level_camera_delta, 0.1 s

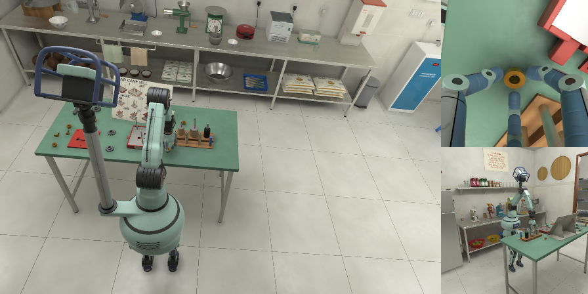R -191 1406 1271, 0 100 0, 8 0 100, 37, tips 0 -25 147, 23 13 147, -23 13 147. Base. Camera 1437, 8 73 68, 99 -11 0

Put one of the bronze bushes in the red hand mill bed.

R501508499500500500491t500506500i495497500m505497500 B500500500
